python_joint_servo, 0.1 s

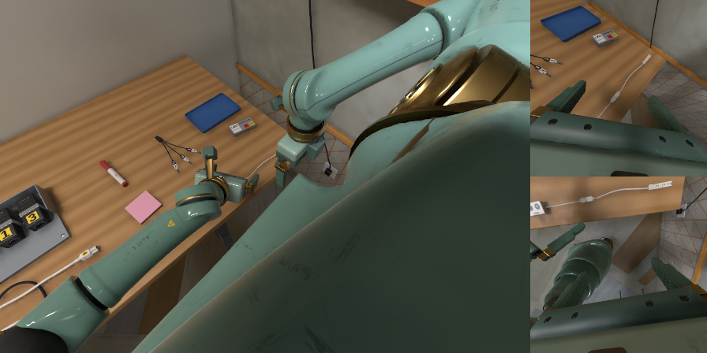R joints 16 91 -46 143 86 -83 82, 229 -343 174, 0 0 -100, 0 -100 0, 110. L joints 52 -8 -96 76 31 -44 -128, 362 -255 108, 32 -70 -64, -91 -41 0, 110. Torso joints 427. Camera 83 -52 648, 33 -39 -86, -76 -65 0
right.servo_j([0.279, 1.580, -0.810, 2.499, 1.500, -1.451, 1.426])
right.gripper.move(0.110)
left.servo_j([0.906, -0.131, -1.673, 1.334, 0.538, -0.773, -2.239])
left.gripper.move(0.110)
torso.move(0.427)

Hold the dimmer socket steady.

right.servo_j([0.207, 1.594, -0.725, 2.506, 1.516, -1.446, 1.423])
left.servo_j([0.962, -0.133, -1.721, 1.359, 0.536, -0.780, -2.165])
torso.move(0.402)
